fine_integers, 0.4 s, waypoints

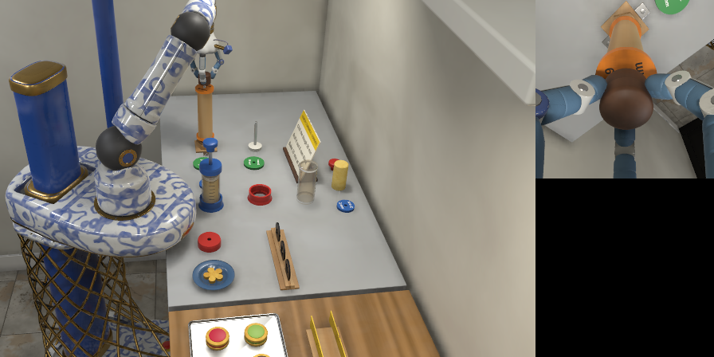R 21 510 266, 0 0 -100, -63 -78 0, 34, tips 0 -24 146, 22 13 146, -21 12 146. Base. Camera 898 -1050 1165, -31 75 -59, 91 41 4
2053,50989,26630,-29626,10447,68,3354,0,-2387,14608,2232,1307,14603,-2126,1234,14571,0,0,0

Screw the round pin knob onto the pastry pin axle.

1882,51072,26086,-29626,10446,66,1907,0,-905,13979,382,174,13663,-355,239,13678,7,-1,-1
